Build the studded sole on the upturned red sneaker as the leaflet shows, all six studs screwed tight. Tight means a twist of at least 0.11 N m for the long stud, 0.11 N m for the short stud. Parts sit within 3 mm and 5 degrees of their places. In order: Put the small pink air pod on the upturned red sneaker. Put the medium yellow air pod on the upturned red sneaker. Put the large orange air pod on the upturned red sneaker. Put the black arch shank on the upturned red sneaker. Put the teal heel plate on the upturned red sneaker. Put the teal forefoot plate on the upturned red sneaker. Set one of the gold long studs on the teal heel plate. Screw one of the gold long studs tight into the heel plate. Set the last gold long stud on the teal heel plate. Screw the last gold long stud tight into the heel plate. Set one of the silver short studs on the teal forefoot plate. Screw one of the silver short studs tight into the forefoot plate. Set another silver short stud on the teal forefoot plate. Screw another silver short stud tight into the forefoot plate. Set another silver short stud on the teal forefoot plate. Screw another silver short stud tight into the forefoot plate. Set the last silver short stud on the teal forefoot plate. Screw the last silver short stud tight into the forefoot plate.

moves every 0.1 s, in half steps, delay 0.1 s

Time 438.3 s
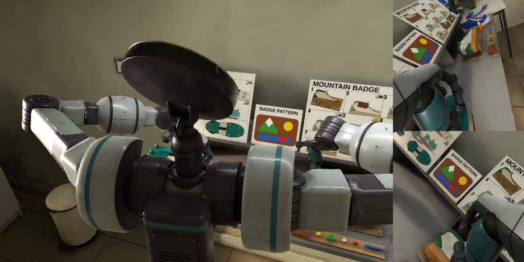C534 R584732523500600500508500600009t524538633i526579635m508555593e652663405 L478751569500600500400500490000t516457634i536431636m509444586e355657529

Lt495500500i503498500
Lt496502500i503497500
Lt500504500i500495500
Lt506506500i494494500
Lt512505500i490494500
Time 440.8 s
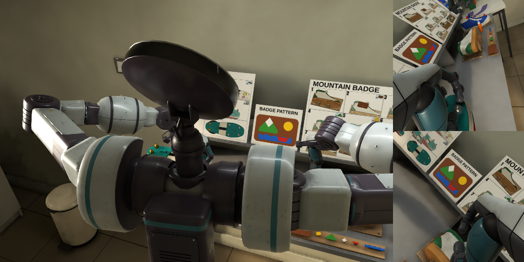C534 R584732523500600500508500600009t524538633i526579635m508555593e652663405 L478751569500600500400500490004t514459634i536426635m509444586e355657529

Lt510502500i492499500
Lt505497499i497503499
Lt502493498i500508498
Lt501491498i501509498
Lt499493498
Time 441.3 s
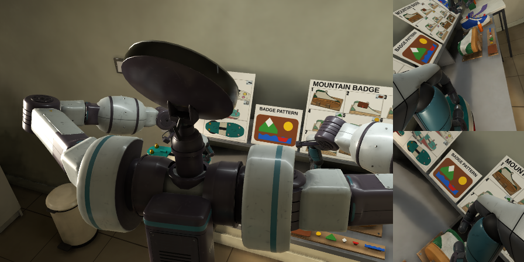C534 R584732523500600500508500600009t524538633i526579635m508555593e652663405 L478751569500600500400500490004t525460633i527427635m509444586e355657529

Lt498493498i501506498
Lt497493498i502506498
Lt497492497i503507497
Lt497492497i504507497
Lt496491497i504508497
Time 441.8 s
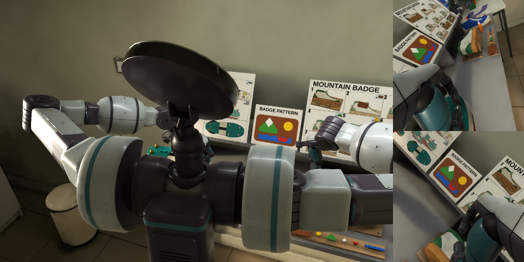C534 R584732523500600500508500600009t524538633i526579635m508555593e652663405 L478751569500600500400500490002t522459634i529428636m509444586e355657529

Lt496490497
Lt496489497i501509497
Li500508497
Lt497498500i503501500
Lt496501500i504497500
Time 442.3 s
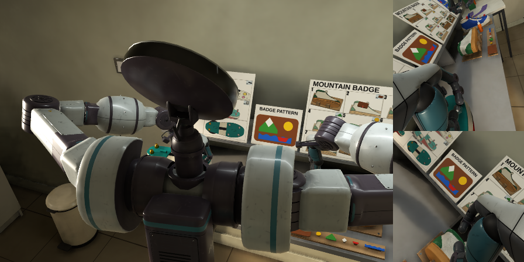C534 R584732523500600500508500600009t524538633i526579635m508555593e652663405 L478751569500600500400500490000t514456634i536432636m509444586e354657529

Li503496500
Lt501505499i499494500
Lt508506499i493494500
Lt512506499i489494500
Lt511503500i490497500
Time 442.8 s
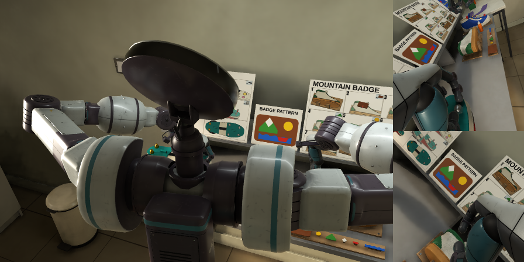C534 R584732523500600500508500600009t524538633i526579635m508555593e652663405 L478751569500600500400500490006t516461633i534425636m509444586e355657529

Lt507499500i495502500
Lt503494499i499507499
Lt501491498i501509498
Lt499492499i501508498
hold
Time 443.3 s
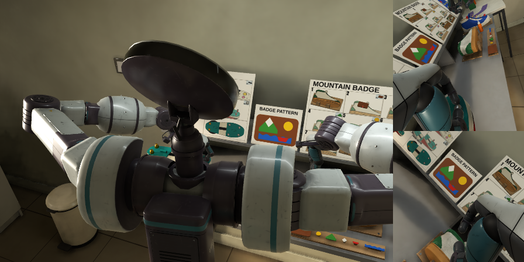C534 R584732523500600500508500600009t524538633i526579635m508555593e652663405 L478751569500600500400500490003t525459633i527427636m509444586e355657529

Lt498493498
Lt497493497i503507496
Lt496492497i504507496
Lt495492497i504508496
Lt495491497i503509497
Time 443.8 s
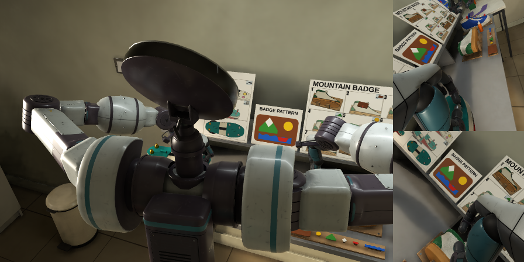C534 R584732523500600500508500600009t524538633i526579635m508555593e652663405 L478751569500600500400500490002t522458634i530428636m509444586e355657529

Lt496490497i502509497
Li501509497
Lt496496499i502502499
Lt496499499i504499499
Lt496501500i504497500
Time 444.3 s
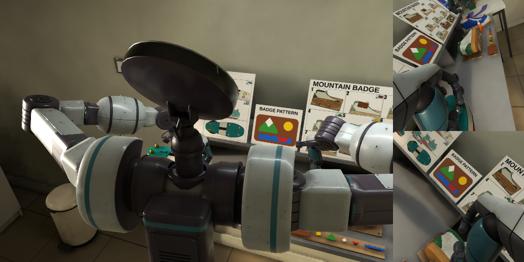C534 R584732523500600500508500600009t524538633i526579635m508555593e652663405 L478751569500600500400500490000t514456634i536432636m509444586e355657529

Lt499503500i501495500
Lt505506500i495494500
Lt511506500i490494500
Lt512504500i489496500
Lt509501500i493500500
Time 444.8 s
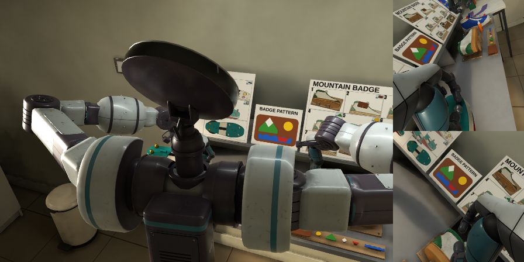C534 R584732523500600500508500600009t524538633i526579635m508555593e652663405 L478751569500600500400500490008t519462634i531424636m509444586e355657529

Lt504496499i497504499
Lt502492498i501508499
Lt501491498i501508498
Lt499494498i501506498
Lt498493498i501506498
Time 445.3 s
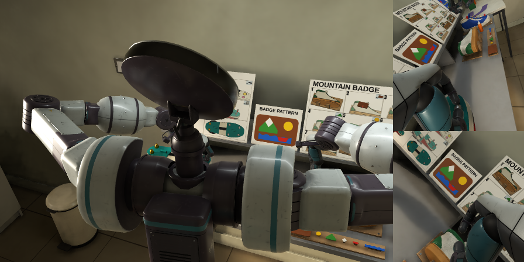C534 R584732523500600500508500600009t524538633i526579635m508555593e652663405 L478751569500600500400500490003t525459634i527427636m509444586e355657529

Lt497493497i502507497
Lt496493497i503507497
Lt495492497i504508497
Lt495491497i504508497
Lt496490498i503509497
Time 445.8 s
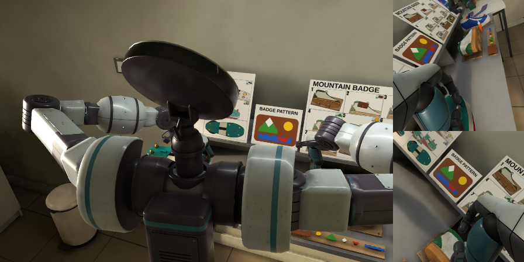C534 R584732523500600500508500600009t524538633i526579635m508555593e652663405 L478751569500600500400500490002t520458634i531428636m509444586e355657529

Li502509497
Lt499490497
Lt497498499i503500499
Lt496501499i504497499
Lt497502500i502496500
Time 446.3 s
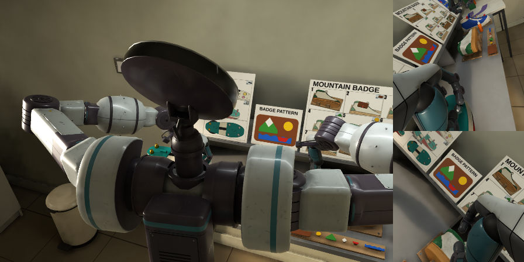C534 R584732523500600500508500600009t524538633i526579635m508555593e652663405 L478751569500600500400500490000t513456634i537432635m509444586e355657529

Lt502505500i498494501
Lt509506500i492494500
Lt513505500i489495500
Lt510502500i491498500
Lt506498499i496502499
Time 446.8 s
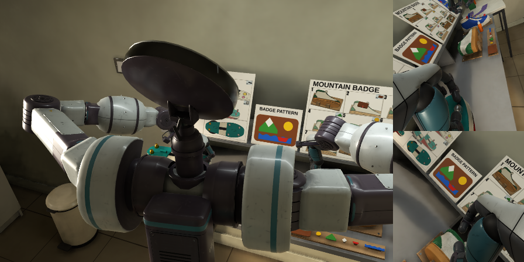C534 R584732523500600500508500600009t524538633i526579635m508555593e652663405 L478751569500600500400500490008t522462634i529423636m509444586e355657529

Lt502493498i499507498
Lt501491498i501509498
Lt499493498i501507498
Li501506498
Lt498493498i502506498
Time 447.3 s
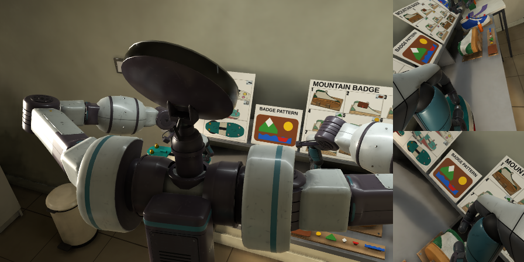C534 R584732523500600500508500600009t524538633i526579635m508555593e652663405 L478751569500600500400500490003t524459634i527428635m509444586e355657529

Lt497493498i503507498
Lt496492497i503507497
Lt495491497i503508497
Lt496490497i503508497
Lt497490497i503509497
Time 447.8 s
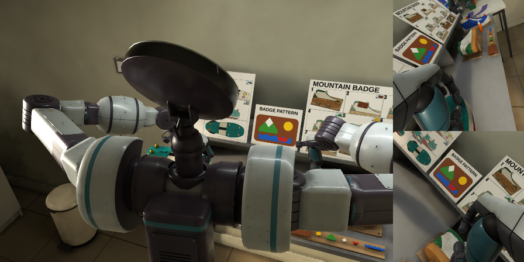C534 R584732523500600500508500600009t524538633i526579635m508555593e652663405 L478751569500600500400500490002t519458634i532429636m509444586e355657529

Lt498490497
Lt496497499i502502499
Lt495500500i503498500
Lt496501500i503496500
Lt500504499i500495500
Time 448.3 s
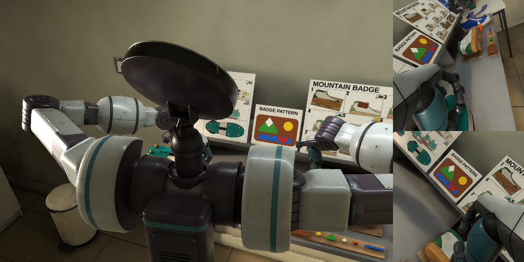C534 R584732523500600500508500600009t524538633i526579635m508555593e652663405 L478751569500600500400500490000t511456634i538431636m509444586e355657529

Lt507506500i494494500
Lt512506500i489494500
Lt512504500i490496500
Lt508500499i494501499
L500502500t504495499i499506499
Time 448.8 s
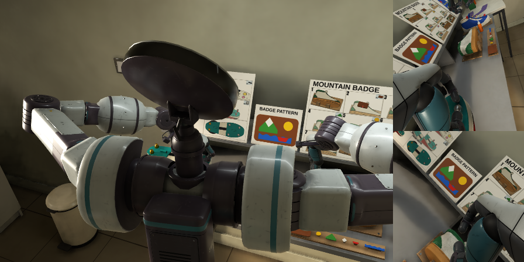C534 R584732523500600500508500600009t524538633i526579635m508555593e652663405 L478751569500600500400500490009t523463634i527423636m509444586e355657529

Lt502491498i501509498
Lt499492498i501508498
hold
Lt498493498
Lt497493498i503507498
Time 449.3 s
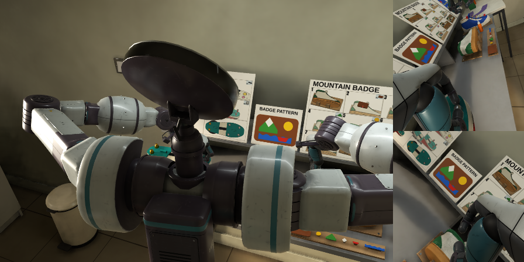C534 R584732523500600500508500600009t524538633i526579635m508555593e652663405 L478751569500600500400500490003t524459634i527428636m509444586e355657529

Lt496492498
Lt496491497i504508497
Lt496491497i504508497
Lt496490497i503509497
Lt497490497
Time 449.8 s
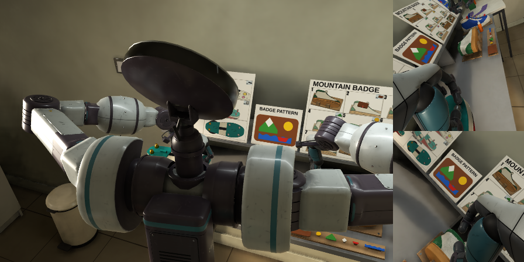C534 R584732523500600500508500600009t524538633i526579635m508555593e652663405 L478751569500600500400500490001t518458634i534429636m509444586e355657529

Lt496496499i502502499
Lt496499499i503499499
Lt496501500i504497500
Lt498503500i502496500
Lt504505500i497495500
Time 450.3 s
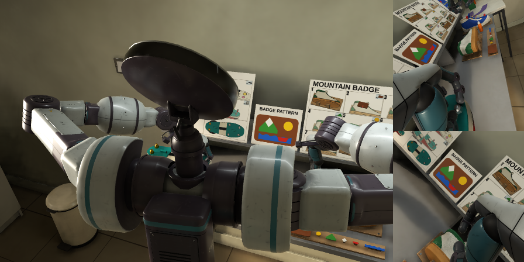C534 R584732523500600500508500600009t524538633i526579635m508555593e652663405 L478752569500600500400500490000t511456634i539430636m509444586e355657529

Lt510506500i491494500
Lt513505500i489495500
Lt510502500i492498500
Lt505497499i496503499
Lt502492498i500508498
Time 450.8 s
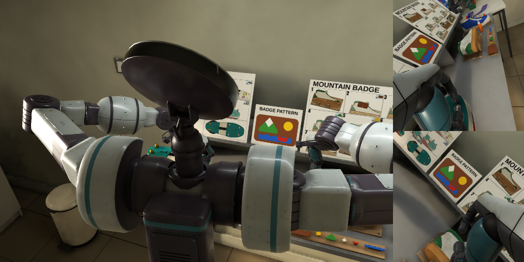C534 R584732523500600500508500600009t524538633i526579635m508555593e652663405 L478751569500600500400500490009t525463634i527423635m509444586e355657529

Lt501491498i501509498
Lt499493499i501507499
Lt498493498i501506498
Lt497493497i502506497
Lt496492497i503507497
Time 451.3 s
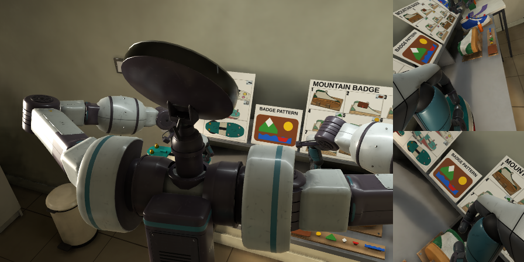C534 R584732523500600500508500600009t524538633i526579635m508555593e652663405 L478751569500600500400500490003t524459634i527428636m509444586e355657529

Lt496492497i504507497
Lt495491497i504508497
Lt496490497i503509497
Lt497490497i502509497
Lt499490497
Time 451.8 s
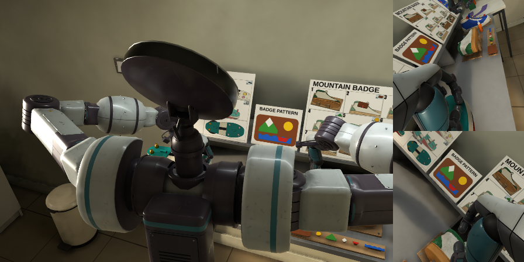C534 R584732523500600500508500600009t524538633i526579635m508555593e652663405 L478751569500600500400500490000t516458634i534430636m509444586e355657529

Lt497498499i502500499
Lt496501500i504497500
Li503496500
Lt501505500i499495501
Lt508506500i493494500
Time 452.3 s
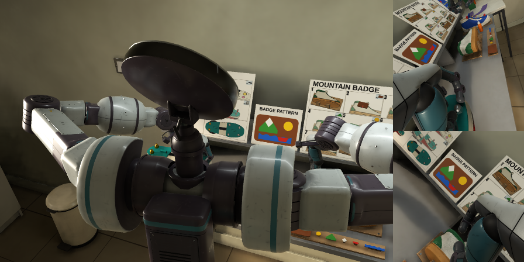C534 R584732523500600500508500600009t524538633i526579635m508555593e652663405 L478752569500600500400500490000t511457634i539429635m509444586e355657529

Lt512505500i489495500
Lt511503500i490497500
Lt507499499i495501499
Lt503494498i499506498
Lt501491498i501509498
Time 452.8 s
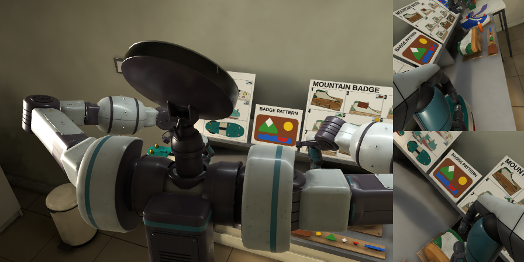C534 R584732523500600500508500600009t524538633i526579635m508555593e652663405 L478751569500600500400500490007t525462633i527424635m509444586e355657529

Lt499492498i501508498
hold
Lt498493498
Lt497493498i503507498
Lt496492497i504507497
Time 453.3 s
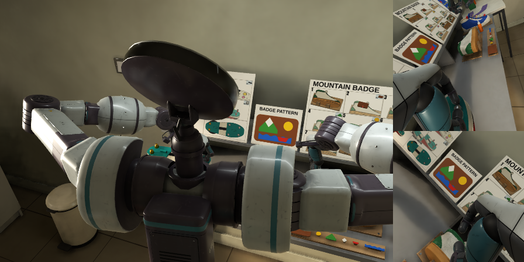C534 R584732523500600500508500600009t524538633i526579635m508555593e652663405 L478751569500600500400500490003t524459634i527427636m509444586e355657529

Lt495491497i504508497
Li503508497
Lt496490497i502509497
Lt498490497
Lt496496499i502502499
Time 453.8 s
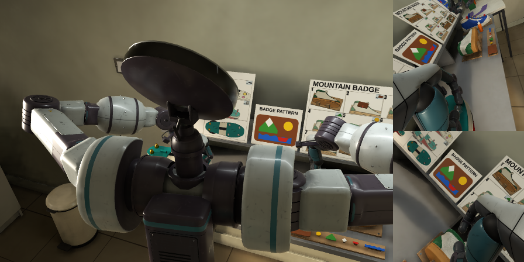C534 R584732523500600500508500600009t524538633i526579635m508555593e652663405 L478751569500600500400500490000t516457634i535431636m509444586e355657529

Lt496499500i504499500
Lt496501500i504497500
Lt499503499i501495500
Lt505506500i495494500
Lt511506500i490494500
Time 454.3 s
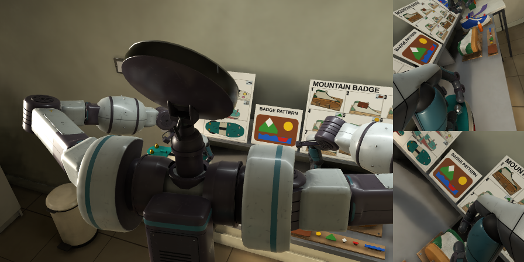C534 R584732523500600500508500600009t524538633i526579635m508555593e652663405 L478752569500600500400500490001t511458633i538428635m509444586e355657529

Lt512505500i489496500
Lt509501500i493500500
Lt505496499i498505499
Lt502492498i501508498
Lt501491498i501508498
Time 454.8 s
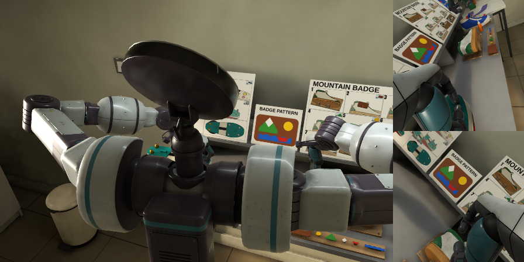C534 R584732523500600500508500600009t524538633i526579635m508555593e652663405 L478752569500600500400500490005t525461633i527426635m509444586e355657529

Lt499493498i501506498
Lt498493498
Lt497493497i502507497
Lt496493497i503507497
Lt496492497i504508497
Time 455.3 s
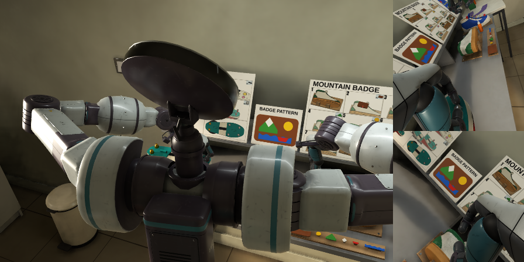C534 R584732523500600500508500600009t524538633i526579635m508555593e652663405 L478751569500600500400500490003t524459634i528427636m509444586e355657529

Lt495491497i504508497
Lt496490497i503509497
Lt497490497
Lt499490497i500508497
Lt497498500i503500500
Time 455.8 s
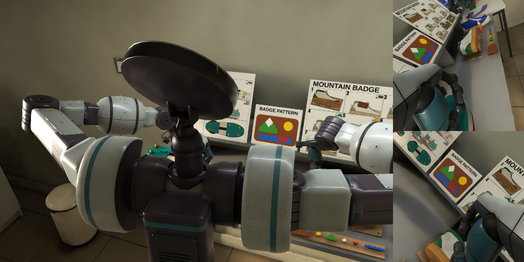C534 R584732523500600500508500600009t524538633i526579635m508555593e652663405 L478751569500600500400500490000t515457634i535431636m509444586e355657529

Lt495501500i504497500
Lt497503500
Lt502505500i498494500
Lt509506500i492494500
Lt513505500i488495500
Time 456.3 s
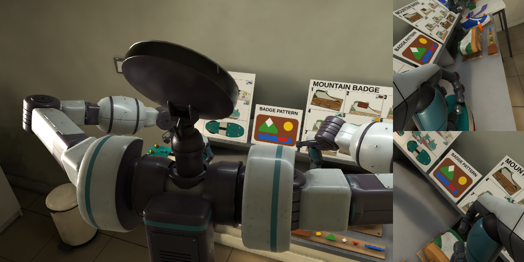C534 R584732523500600500508500600009t524538633i526579635m508555593e652663405 L478752569500600500400500490004t513459634i537427636m509444586e355657529

hold
Lt506498499i496502499
Lt502493498i499507498
Lt502490498i501509498
Lt499493498i501508498
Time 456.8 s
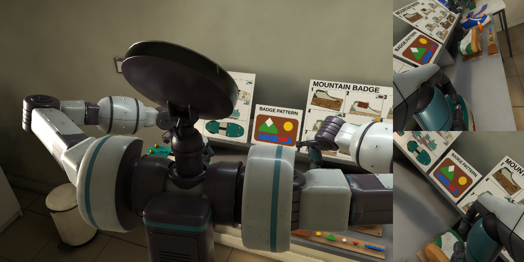C534 R584732523500600500508500600009t524538633i526579635m508555593e652663405 L478751569500600500400500490004t525459633i527427635m509444586e355657529

hold
Lt498493498i502507498
Lt497493497i503507497
Lt496492497i504507497
Lt495491497i504508497
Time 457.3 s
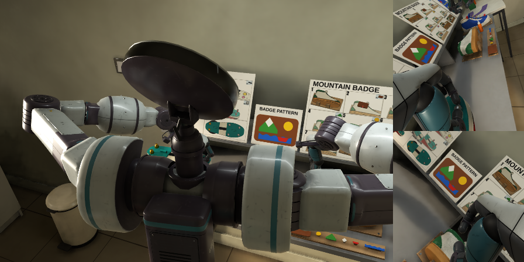C534 R584732523500600500508500600009t524538633i526579635m508555593e652663405 L478751569500600500400500490002t523459634i529428636m509444586e355657529

Lt495490497i503508497
Li502509497
Lt498490497
Lt497497499i502501499
Lt496500500i503498500
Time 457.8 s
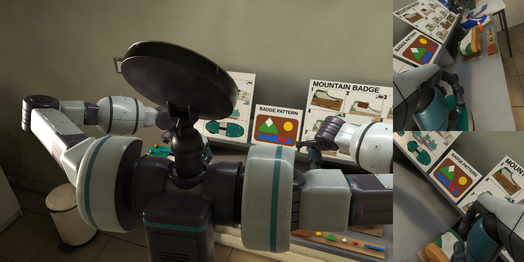C534 R584732523500600500508500600009t524538633i526579635m508555593e652663405 L478751569500600500400500490000t514456634i536432636m509444586e355657529

Lt497502500i504496500
Lt500504500i500495500
Lt506506500i494494500
Lt511505500i489494500
Lt512504500i490496500
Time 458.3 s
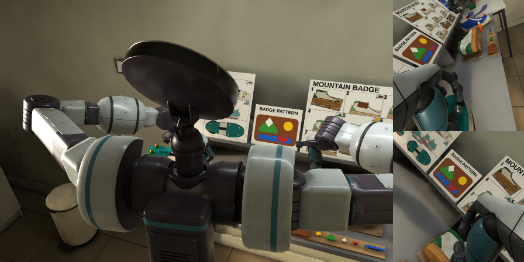C534 R584732523500600500508500600009t524538633i526579635m508555593e652663405 L478752569500600500400500490006t515461634i535425636m509444586e355657529

Lt508500499i494500499
L500502500t504495499i498506499
Lt502491498i501509498
Lt499492498i501509498
hold
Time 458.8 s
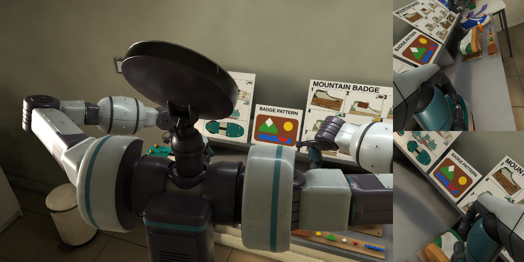C534 R584732523500600500508500600009t524538633i526579635m508555593e652663405 L478752569500600500400500490003t525459633i527427635m509444586e355657529

Lt498493498
Lt497493497i502507497
Lt496492497i504507497
Lt496491497i505508497
Lt495491497i504508497
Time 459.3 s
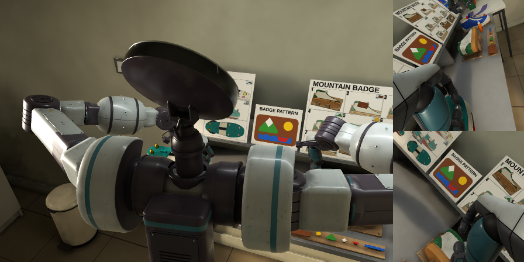C534 R584732523500600500508500600009t524538633i526579635m508555593e652663405 L478751569500600500400500490002t522459634i530428636m509444586e355657529

Lt496490497i502509497
Li501509497
Lt497496500i503502500
Lt496499500i503499500
Lt496501500i504497500
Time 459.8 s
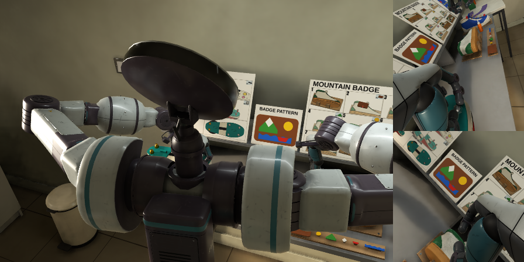C534 R584732523500600500508500600009t524538633i526579635m508555593e652663405 L478751569500600500400500490000t514456634i536432636m509444586e355657529

Lt498503500i502496500
Lt504506500i497494500
Lt510506500i491494500
Lt512505500i488495500
Lt509501499i491499499
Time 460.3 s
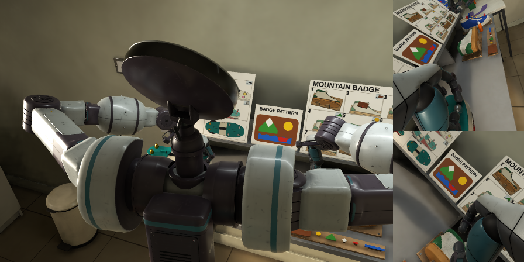C534 R584732523500600500508500600009t524538633i526579635m508555593e652663405 L478752569500600500400500490007t518462634i533424636m509444586e355657529

Lt505497499i496503499
Lt502492498i500508498
Lt501491498i501509498
Lt499493499
hold
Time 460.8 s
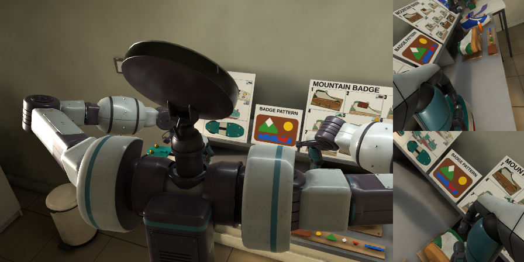C534 R584732523500600500508500600009t524538633i526579635m508555593e652663405 L478752569500600500400500490003t525459633i527427635m509444586e355657529

Lt498493498i502507498
Lt497493497i504507497
Lt496492497i505508497
Lt495491497i504508497
Lt495490498i502509497
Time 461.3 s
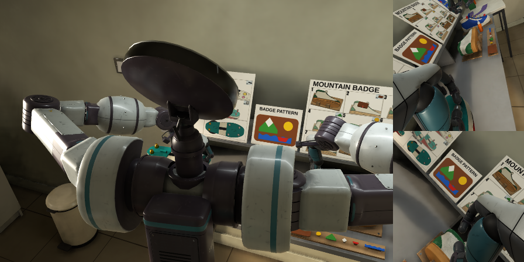C534 R584732523500600500508500600009t524538633i526579635m508555593e652663405 L478751569500600500400500490002t521458634i532428636m509444586e355657529

Lt497490497
Lt499490497i500508496
Lt497498499i503500499
Lt496501499i505497499
Lt497502500i503496500
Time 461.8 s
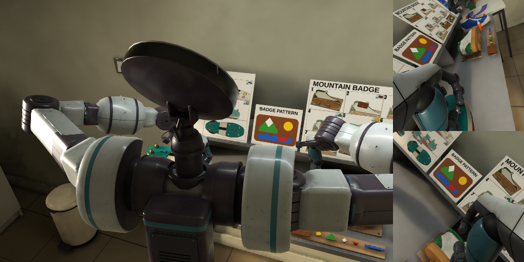C534 R584732523500600500508500600009t524538633i526579635m508555593e652663405 L478751569500600500400500490000t513455634i537432635m509444586e354657529

Lt501505500i499495500
Lt507506500i492494500
Lt512506500i489494500
Lt511503500i490497500
Lt507499500i495502500
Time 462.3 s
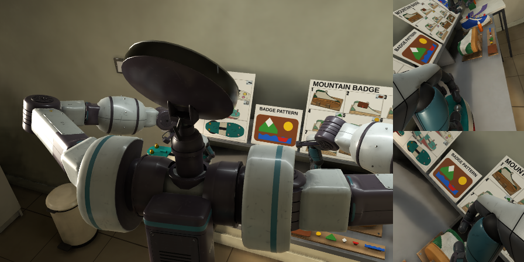C534 R584732523500600500508500600009t524538633i526579635m508555593e652663405 L478752569500600500400500490008t521462633i530423635m509444586e355657529

Lt503494499i499506499
Lt501491498i501509498
Lt499492498i501508498
hold
Lt498493497i502507497
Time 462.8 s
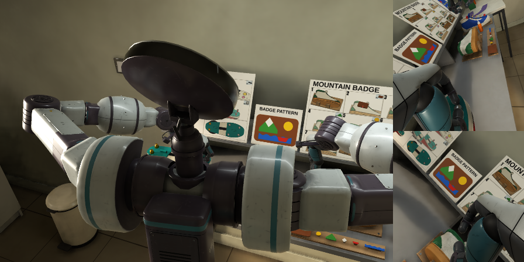C534 R584732523500600500508500600009t524538633i526579635m508555593e652663405 L478751569500600500400500490003t525459634i527427636m509444586e355657529

Lt497493497i503507497
Lt495492497i504508497
Lt495492498i504508497
Lt495491498i503509497
Lt496490497i502509496
Lt498490497
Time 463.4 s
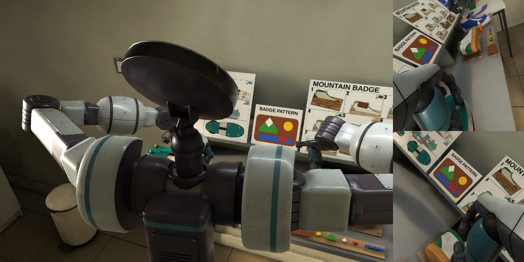C534 R584732523500600500508500600009t524538633i526579635m508555593e652663405 L478751569500600500400500490001t518458634i533429636m509444586e355657529

Lt497497499i502502499
Lt496500500i503498500
Lt496502500i504497500
Lt499504500i501495500
Lt505506500i496494500
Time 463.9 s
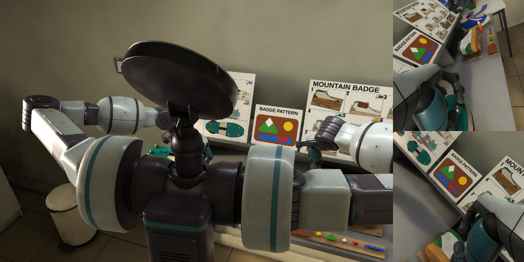C534 R584732523500600500508500600009t524538633i526579635m508555593e652663405 L478752569500600500400500490000t511456634i538430636m509444586e355657529

Lt511506500i490494500
Lt512504500i489496500
Lt509501500i493500500
Lt504496499i497505499
Lt502492498i501508498
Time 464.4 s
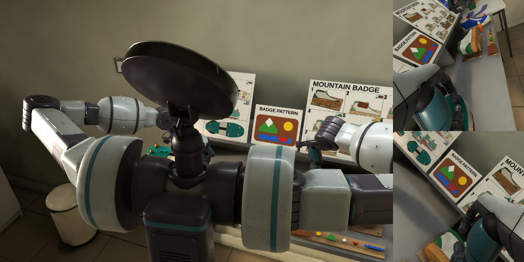C534 R584732523500600500508500600009t524538633i526579635m508555593e652663405 L478752569500600500400500490009t524463634i527423636m509444586e355657529

Lt501491498i501508498
Lt499493498i501507498
Lt498493498
Lt497493497i503507497
Lt496493497
